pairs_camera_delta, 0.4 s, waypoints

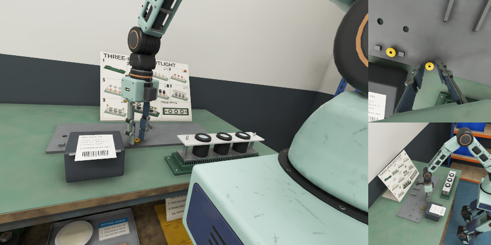R -152 42 584, -16 93 33, 56 -19 81, 36. Base. Camera 291, 15 -93 -33

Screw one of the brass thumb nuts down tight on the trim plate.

position x=+0 y=+0 z=+0 grip=-24 | base forward=+0 left=+0 turn_left=+0.0
